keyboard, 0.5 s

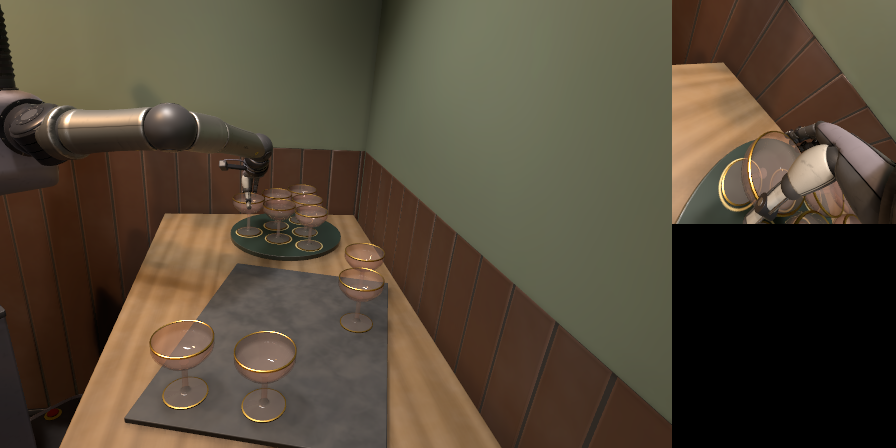R -217 413 1155, -6 100 1, -23 -2 97, 81, tips 11 -19 99, 18 91 103, 3 91 105, -10 87 102. Base. Camera 525, 3 37 93, 100 -8 0

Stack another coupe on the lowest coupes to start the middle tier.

> d1 r38 s23 k1 e1 l3 thumb 2 0 1 index 0 1 0 middle 0 3 -1 ring 0 5 -2
